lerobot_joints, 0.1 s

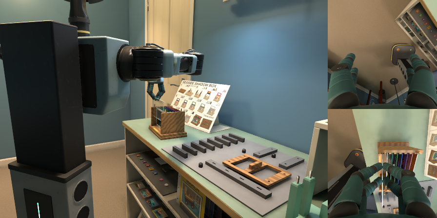R joints 90 23 -83 80 89 -97 104, 522 -79 1016, -1 -1 -100, 68 -74 0, 0, tips 19 -6 131, 19 7 131, -19 7 130, -19 -6 130. L joints -2 103 21 106 109 -104 111, 385 422 1132, 0 0 -100, 0 -100 0, 112, tips 19 66 131, 19 -66 131, -19 -66 131, -19 66 131. Torso joints 712. Base. Camera -537 -507 1203, 92 33 -21, 34 -94 2
{"right_j1.pos": 90.1, "right_j2.pos": 22.8, "right_j3.pos": -83.4, "right_j4.pos": 79.9, "right_j5.pos": 88.8, "right_j6.pos": -97.3, "right_j7.pos": 104.5, "right_grip.pos": 0, "right_thumb_x.pos": 18.6, "right_thumb_y.pos": -6.1, "right_thumb_z.pos": 130.6, "right_index_x.pos": 18.6, "right_index_y.pos": 6.6, "right_index_z.pos": 130.9, "right_middle_x.pos": -18.6, "right_middle_y.pos": 6.5, "right_middle_z.pos": 130.3, "right_ring_x.pos": -18.6, "right_ring_y.pos": -6.5, "right_ring_z.pos": 130.2, "left_j1.pos": -2.1, "left_j2.pos": 103.3, "left_j3.pos": 21.1, "left_j4.pos": 106.0, "left_j5.pos": 108.5, "left_j6.pos": -103.9, "left_j7.pos": 110.9, "left_grip.pos": 100, "left_thumb_x.pos": 18.6, "left_thumb_y.pos": 66.1, "left_thumb_z.pos": 131.1, "left_index_x.pos": 18.6, "left_index_y.pos": -66.1, "left_index_z.pos": 131.0, "left_middle_x.pos": -18.6, "left_middle_y.pos": -66.1, "left_middle_z.pos": 131.0, "left_ring_x.pos": -18.6, "left_ring_y.pos": 66.1, "left_ring_z.pos": 131.0, "t1.pos": 712.0, "forward.pos": 0.0, "left.pos": 0.0, "turn_left.pos": 0.0}

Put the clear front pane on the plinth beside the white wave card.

{"right_j1.pos": 87.9, "right_j2.pos": 23.2, "right_j3.pos": -86.4, "right_j4.pos": 80.4, "right_j5.pos": 87.5, "right_j6.pos": -93.1, "right_j7.pos": 104.4, "right_grip.pos": 0, "right_thumb_x.pos": 18.6, "right_thumb_y.pos": 3.8, "right_thumb_z.pos": 125.8, "right_index_x.pos": 18.6, "right_index_y.pos": -8.7, "right_index_z.pos": 123.1, "right_middle_x.pos": -18.6, "right_middle_y.pos": -6.8, "right_middle_z.pos": 123.7, "right_ring_x.pos": -18.6, "right_ring_y.pos": 7.6, "right_ring_z.pos": 122.9, "left_j1.pos": -2.0, "left_j2.pos": 103.3, "left_j3.pos": 21.1, "left_j4.pos": 105.9, "left_j5.pos": 108.5, "left_j6.pos": -104.0, "left_j7.pos": 110.9, "left_grip.pos": 100, "left_thumb_x.pos": 18.6, "left_thumb_y.pos": 66.1, "left_thumb_z.pos": 131.1, "left_index_x.pos": 18.6, "left_index_y.pos": -66.1, "left_index_z.pos": 131.0, "left_middle_x.pos": -18.6, "left_middle_y.pos": -66.1, "left_middle_z.pos": 131.0, "left_ring_x.pos": -18.6, "left_ring_y.pos": 66.1, "left_ring_z.pos": 131.0, "t1.pos": 711.6, "forward.pos": 0.0, "left.pos": 0.0, "turn_left.pos": 0.0}
